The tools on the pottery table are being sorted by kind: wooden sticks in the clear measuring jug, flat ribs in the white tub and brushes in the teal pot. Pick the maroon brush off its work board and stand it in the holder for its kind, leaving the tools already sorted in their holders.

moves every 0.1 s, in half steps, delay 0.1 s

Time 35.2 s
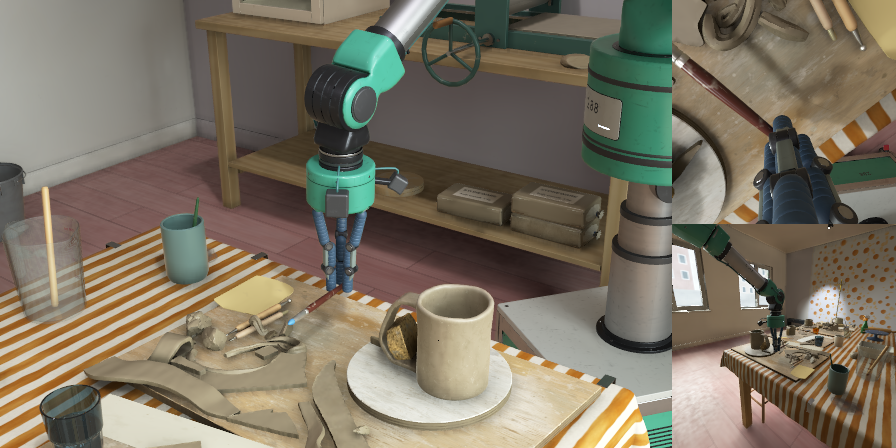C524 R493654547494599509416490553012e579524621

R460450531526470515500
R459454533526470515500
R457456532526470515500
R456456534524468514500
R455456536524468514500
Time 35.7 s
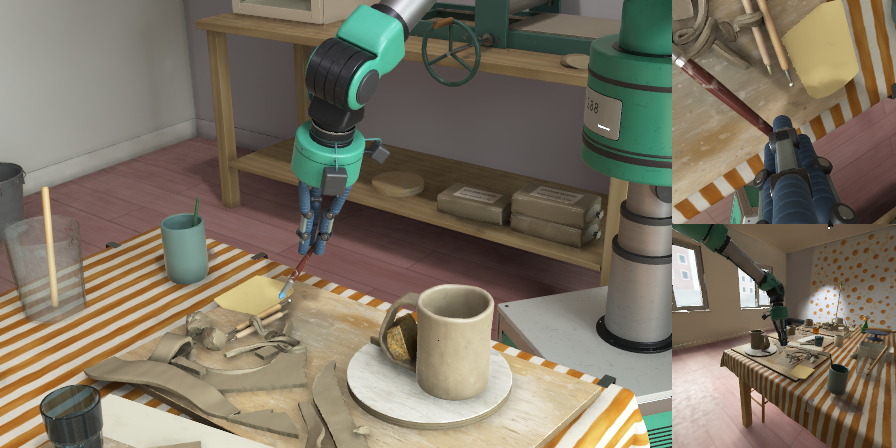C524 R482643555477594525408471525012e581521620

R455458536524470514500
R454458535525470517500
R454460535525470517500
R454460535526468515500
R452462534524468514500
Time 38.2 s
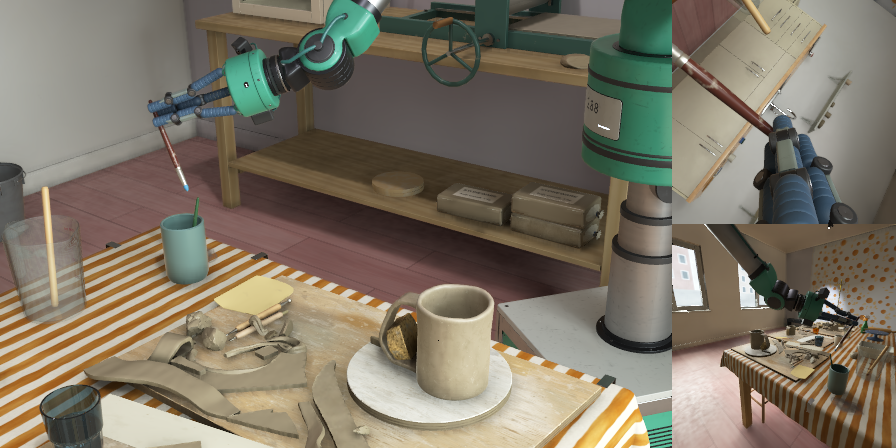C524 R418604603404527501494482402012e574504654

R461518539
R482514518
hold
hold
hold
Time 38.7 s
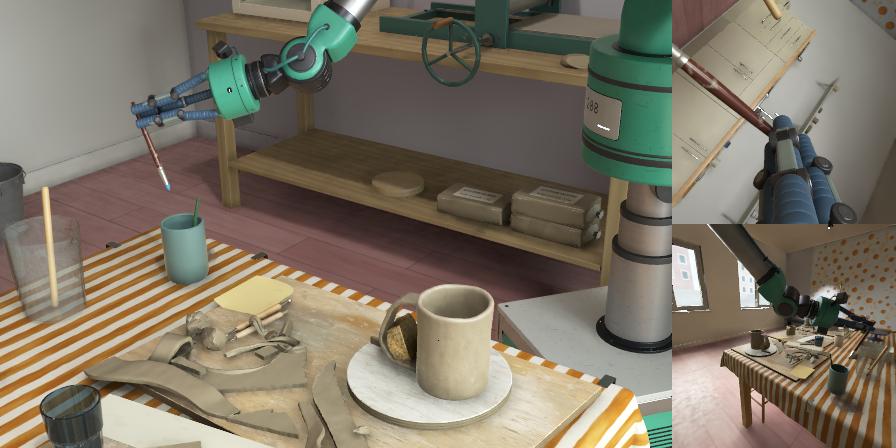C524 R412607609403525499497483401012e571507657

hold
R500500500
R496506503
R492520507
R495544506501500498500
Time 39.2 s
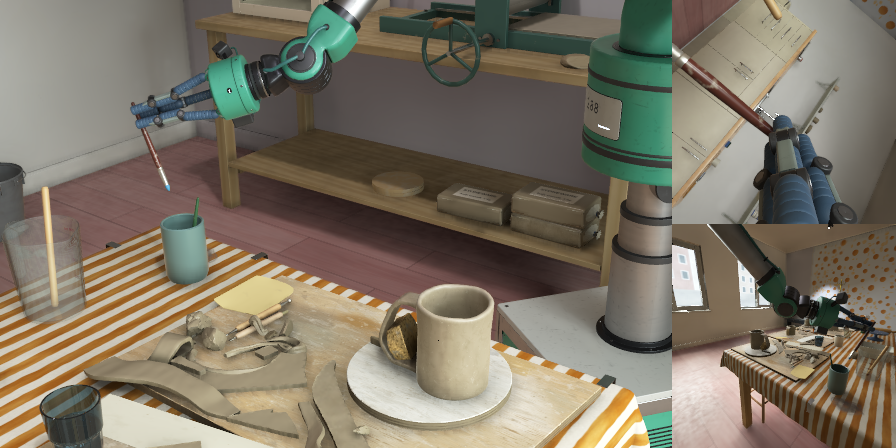C524 R411608609403525499496483401012e570508657

R504572500
R519590494501502498500
R529596487
R534594486
R533592487
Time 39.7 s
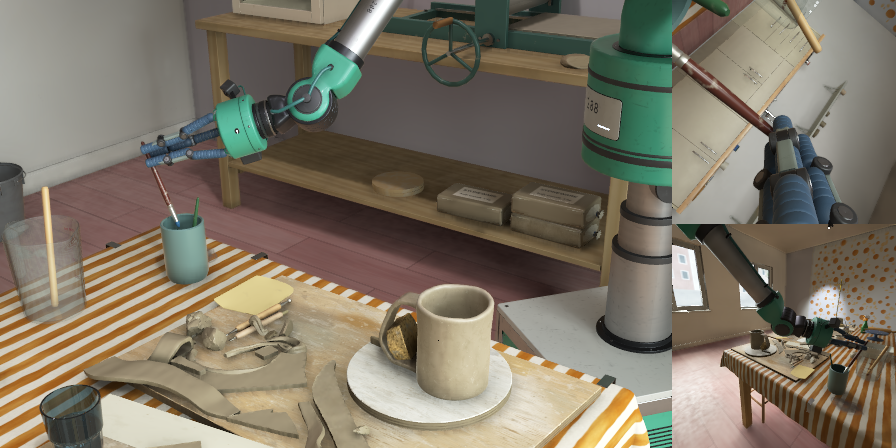C524 R416630607404527500495484401012e567521653

R528580489
R522560491
R515540492
R511528496
R508518497
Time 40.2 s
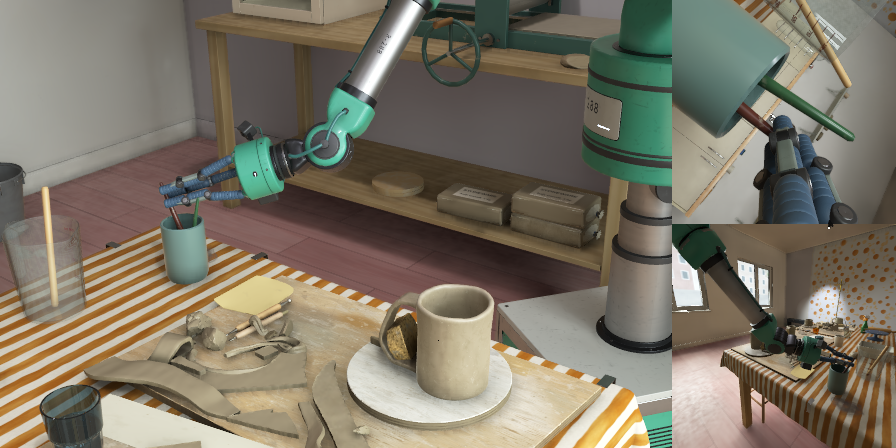C524 R421644605404527500495484401012e567531649

hold
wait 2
R499500502
R500500500500500500517
hold
hold
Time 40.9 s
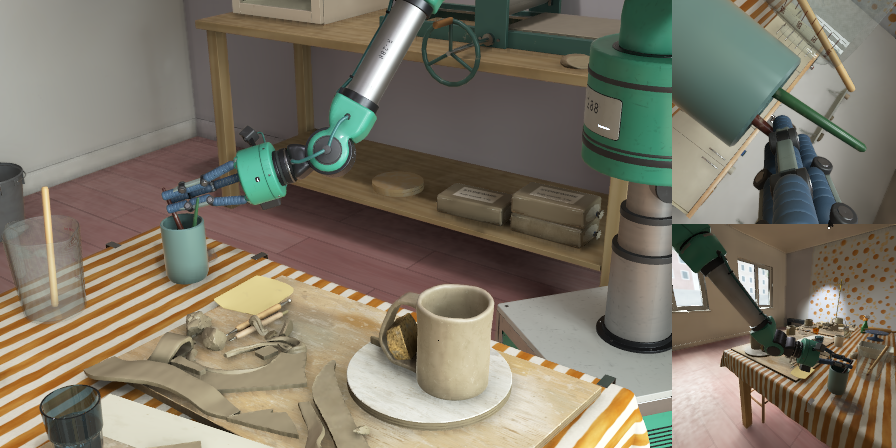C524 R422646605404527500495484401012e567531649

hold
hold
hold
hold
hold
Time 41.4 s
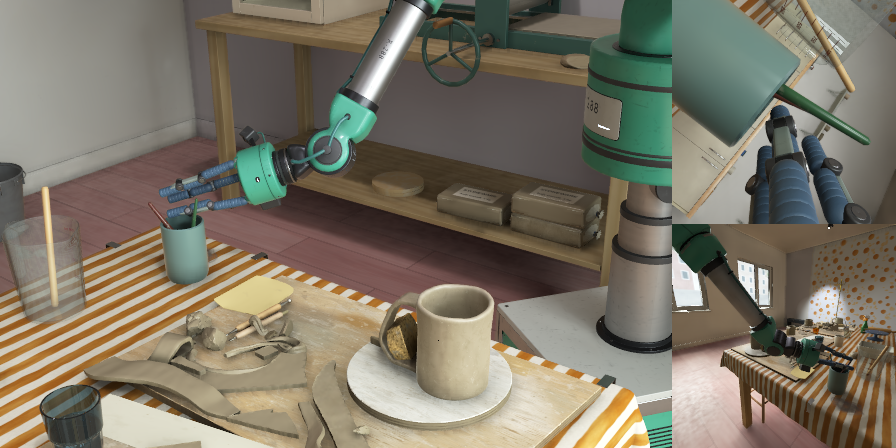C524 R422646605404527500495484401030e567531649

R508494502
R521488502
R540472500
R558456500
R565440499
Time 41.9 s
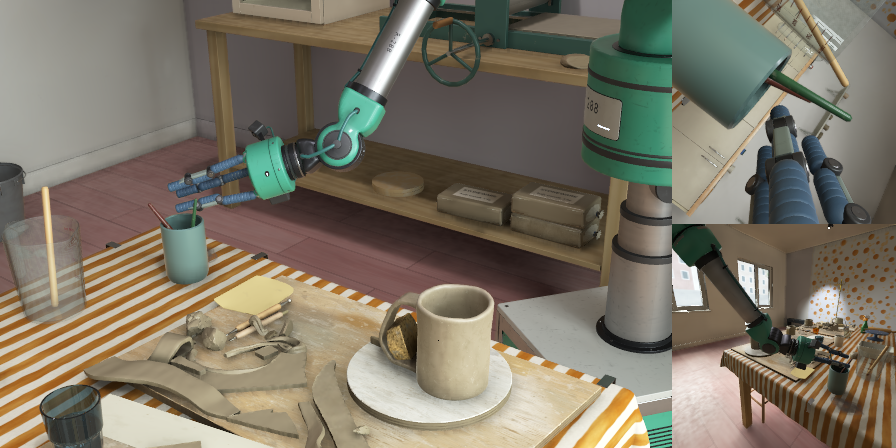C524 R429641605404527500496484401030e571524649

R561426499
R545430500
R529444501
R515466501
hold
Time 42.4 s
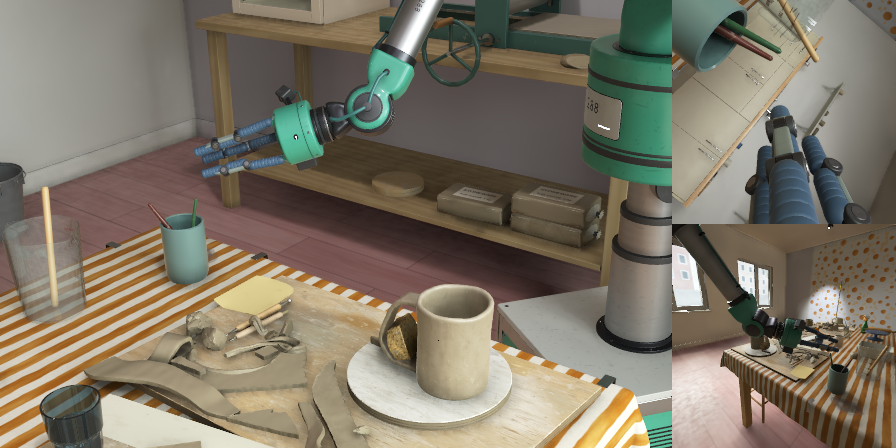C524 R439626605404527500496484401030e579508651

hold
hold
hold
hold
hold
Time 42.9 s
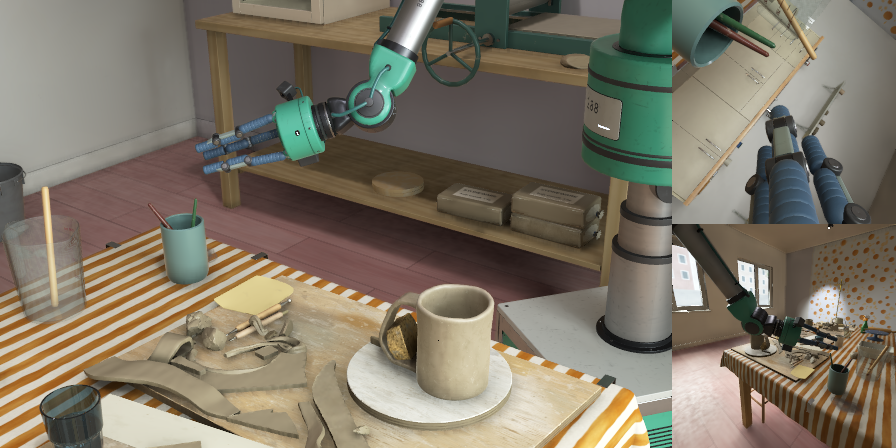C524 R440626605404527500495484401030e579508651

hold
hold
hold
hold
hold
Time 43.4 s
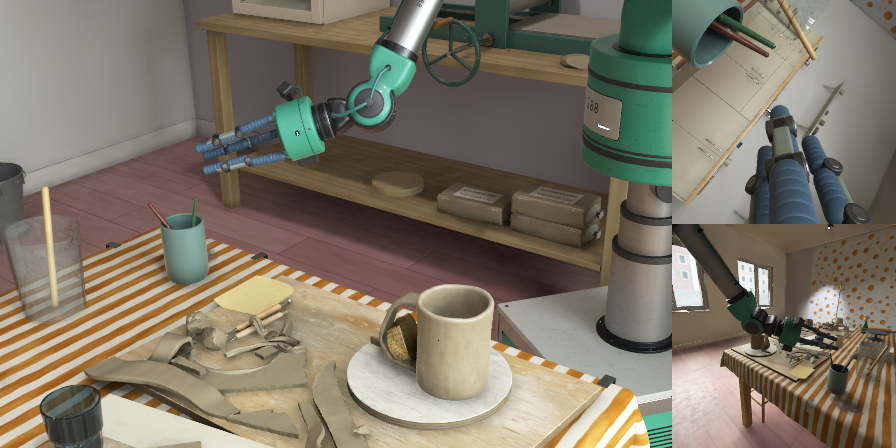C524 R440626605404527500495484401030e579508651

hold
hold
hold
hold
hold
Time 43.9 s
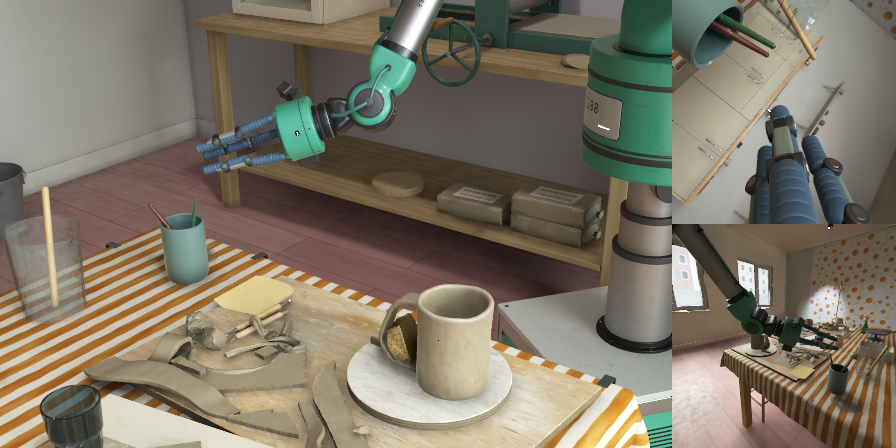C524 R440626605404527500495484401030e579508651

done
